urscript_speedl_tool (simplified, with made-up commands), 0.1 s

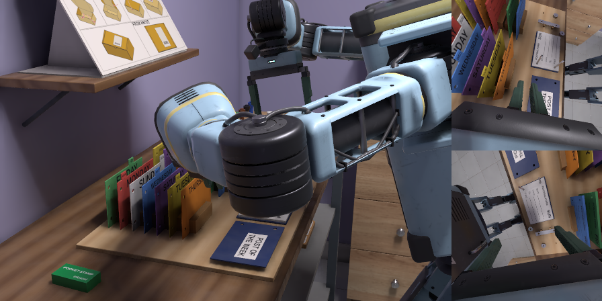R 127 278 1165, 17 97 -17, -90 22 39, 110. L -24 376 965, 20 80 57, 95 -1 -32, 15. Base. Camera 1357, 0 31 95, 100 0 0

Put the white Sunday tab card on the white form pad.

right: speedl(in_tool([0.127, -0.002, -0.019, -0.40, -0.15, -0.19]), a=5)
right: rq_move(0)
left: speedl(in_tool([-0.082, -0.085, -0.127, 0.08, 0.67, 0.03]), a=5)
left: rq_move(221)
set_base([0.000, 0.000, 0.00])
